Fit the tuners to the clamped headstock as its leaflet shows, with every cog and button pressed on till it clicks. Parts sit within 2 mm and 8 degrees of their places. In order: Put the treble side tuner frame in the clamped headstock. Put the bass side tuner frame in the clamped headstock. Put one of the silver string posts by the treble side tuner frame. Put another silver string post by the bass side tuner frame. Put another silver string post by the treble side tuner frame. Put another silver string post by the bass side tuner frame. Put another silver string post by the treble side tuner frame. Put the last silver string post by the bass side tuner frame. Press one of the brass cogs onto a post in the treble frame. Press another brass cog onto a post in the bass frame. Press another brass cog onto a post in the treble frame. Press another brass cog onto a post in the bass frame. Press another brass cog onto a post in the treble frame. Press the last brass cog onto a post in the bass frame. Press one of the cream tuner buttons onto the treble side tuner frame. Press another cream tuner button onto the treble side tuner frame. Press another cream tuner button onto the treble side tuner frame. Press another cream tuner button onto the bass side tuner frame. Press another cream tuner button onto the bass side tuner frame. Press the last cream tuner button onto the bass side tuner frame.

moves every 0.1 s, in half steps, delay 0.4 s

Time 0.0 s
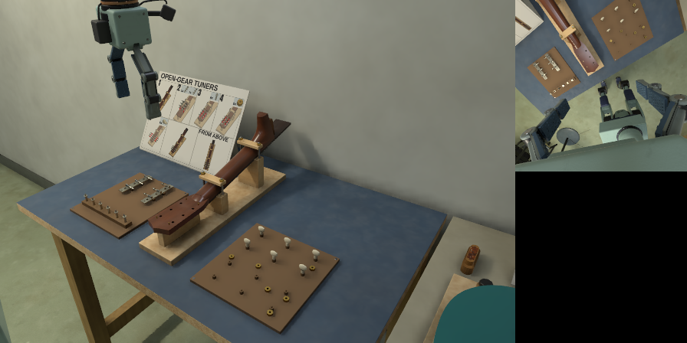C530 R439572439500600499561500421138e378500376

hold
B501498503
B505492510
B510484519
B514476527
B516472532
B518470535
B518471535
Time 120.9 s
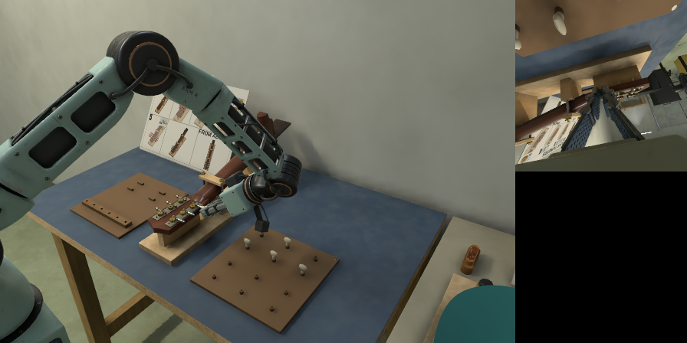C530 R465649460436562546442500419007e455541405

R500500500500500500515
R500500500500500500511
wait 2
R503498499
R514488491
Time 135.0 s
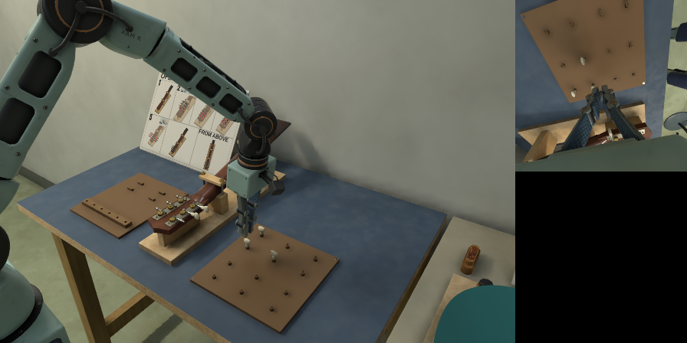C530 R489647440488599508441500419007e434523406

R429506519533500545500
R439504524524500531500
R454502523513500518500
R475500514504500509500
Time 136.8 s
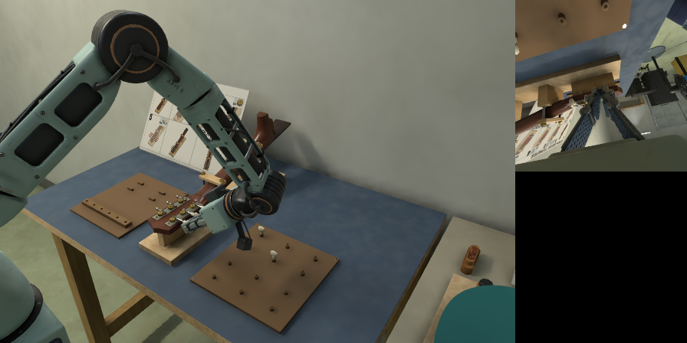C530 R456649445436562546442500419007e454533395

R496500503
R500500500502500501514
R500500500502500501512
hold
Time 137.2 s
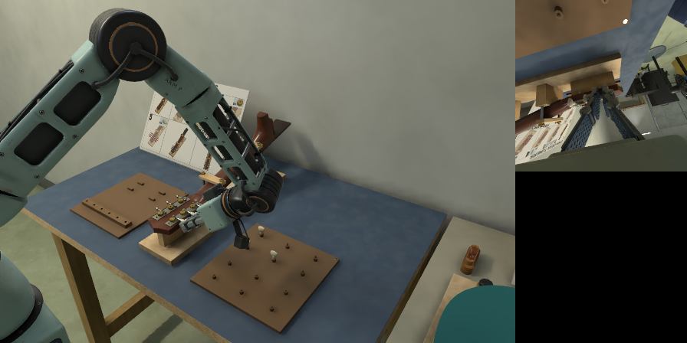C530 R455649446436562546441500419007e454532395

hold
R504498497
R515486490
R529474479501498498500
R539468473509490491500
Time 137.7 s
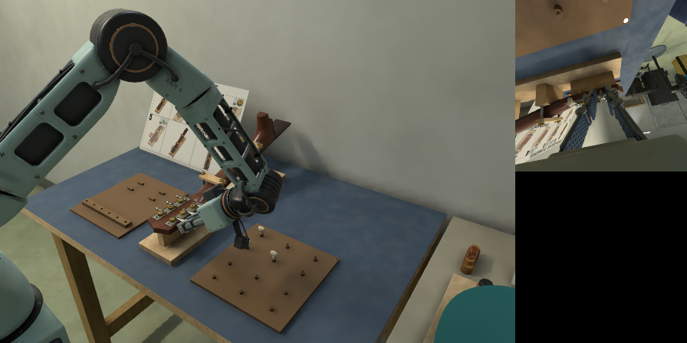C530 R455649446436561546441500419019e454533395

R543472475520478484500
R541480479528470477500
R535490485532464470500
R533494488532462470500
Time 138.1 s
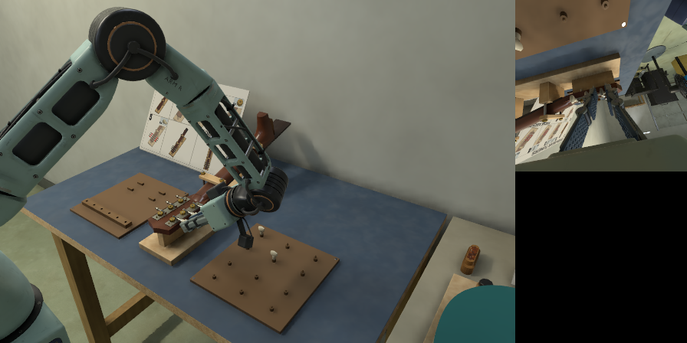C530 R458646444436562546442501419019e454531394

R535496489534462471500
R534498491534462471500
R532500490532462470500
R532500490532462470500
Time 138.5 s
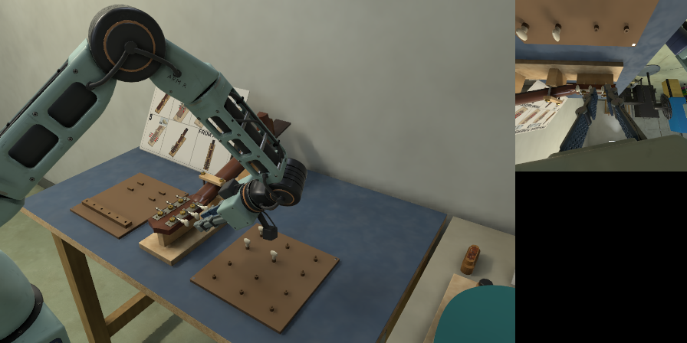C530 R467641439437564545462526411019e456530389

R535502489534460471500
R536502492533460472500
R533504493530462473500
R533506493531460471500
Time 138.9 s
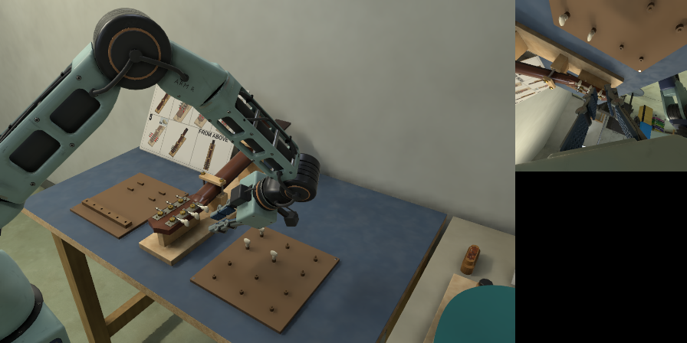C530 R474641437439566544498553415019e458532385

R536506492532458470500
R535506494531458471500
R533506493530460473500
R533506493529460470500
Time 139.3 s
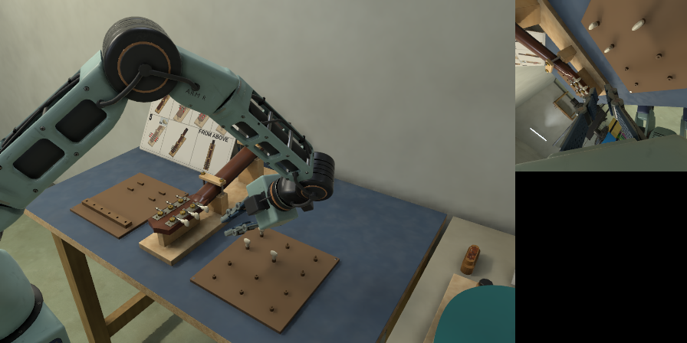C530 R482641435441568543534569436019e462534381

R535508494529458470500
R534508496530458473500
R534510496530456473500
R532510495529456472500
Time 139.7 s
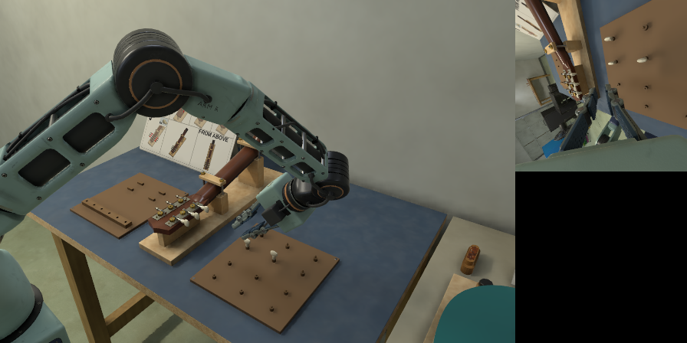C530 R490643434443571541565570469019e466538378

R532512495529458472500
R534514496528458474500
R533516497528456474500
R530518498529454472500e515526497
